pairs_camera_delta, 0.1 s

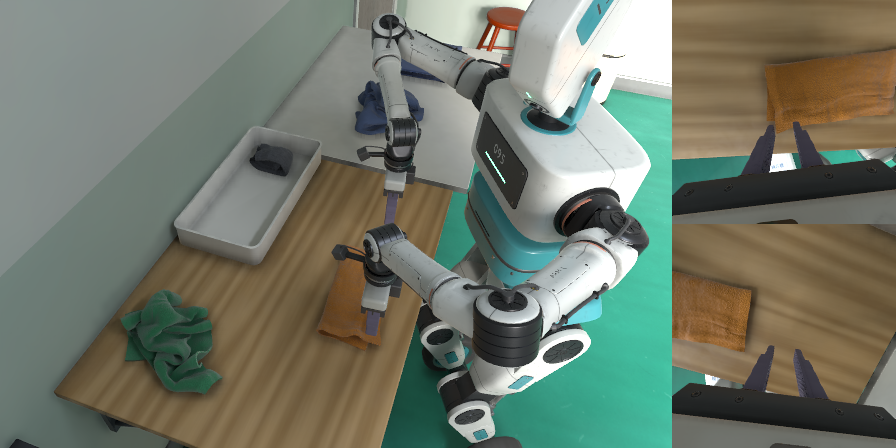R 141 -25 1360, -3 70 71, 17 -70 69, 36. L 81 211 1129, -3 68 73, 22 -71 67, 34. Base. Camera 1788, 3 -71 -70

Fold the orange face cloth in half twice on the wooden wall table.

R: position x=-3 y=+18 z=-15 rotation rx=-0.9 ry=+0.4 rz=+0.6 | L: position x=+8 y=-2 z=+4 rotation rx=-1.7 ry=-0.2 rz=+0.1 | base forward=+0 left=+0 turn_left=+0.0
